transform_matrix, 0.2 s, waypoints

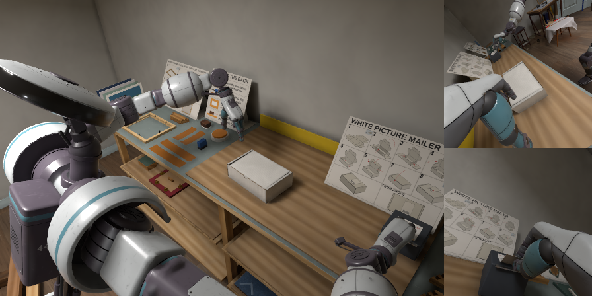R 763 -558 111, 73 0 -68, 66 -25 71, 0, tips 22 52 151, 25 67 154, 9 55 79. L 782 209 175, 1 11 -99, 6 99 11, 68, tips 21 2 153, 21 -118 155, 9 -55 93. Base. Camera -41 -705 938, 52 64 -57, 73 -68 -9
right matrix: 0.168 0.662 0.731 0.763 0.969 -0.247 0.000 -0.558 0.181 0.708 -0.683 0.111; gripper: 0.000; thumb: 0.022 0.052 0.151; index: 0.025 0.067 0.154; middle: 0.009 0.055 0.079
left matrix: -0.998 0.063 0.011 0.782 0.064 0.992 0.105 0.209 -0.005 0.106 -0.994 0.175; gripper: 0.068; thumb: 0.021 0.002 0.153; index: 0.021 -0.118 0.155; middle: 0.009 -0.055 0.093
base: 0.000 0.000 0.000

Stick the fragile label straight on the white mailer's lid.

right matrix: 0.191 0.751 0.632 0.773 0.969 -0.247 0.000 -0.559 0.156 0.612 -0.775 0.129; thumb: 0.022 0.059 0.149; index: 0.026 0.056 0.150
left matrix: -0.998 0.063 0.011 0.782 0.064 0.992 0.105 0.209 -0.004 0.105 -0.994 0.174; index: 0.021 -0.118 0.154
